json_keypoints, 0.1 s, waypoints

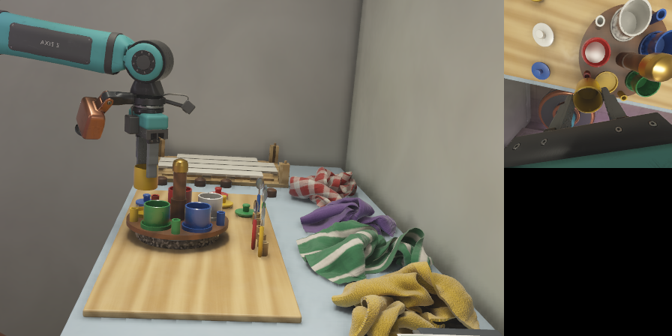R 597 -58 135, 0 1 -100, 50 -87 -1, 49. Camera 797 -1296 428, 2 98 -22, 100 0 7
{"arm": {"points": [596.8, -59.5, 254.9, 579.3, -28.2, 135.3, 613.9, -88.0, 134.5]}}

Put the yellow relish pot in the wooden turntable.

{"arm": {"points": [608.9, -102.3, 226.9, 593.4, -76.7, 107.0, 623.6, -127.7, 106.8]}}
